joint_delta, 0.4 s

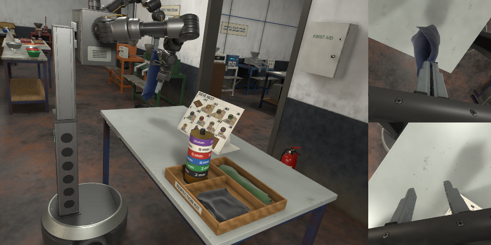R joints 103 31 -119 125 -52 5 36, 395 -153 291, -14 23 -96, 59 80 11, 50. L joints 132 19 -117 108 -66 34 -77, 486 154 506, 0 0 -100, -96 -28 0, 3. Torso joints 918. Base. Camera -227 -1581 654, 47 81 -34, 88 -46 12

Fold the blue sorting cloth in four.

R458526521467556518594503 L515513490525512501354497 T499 B500500500
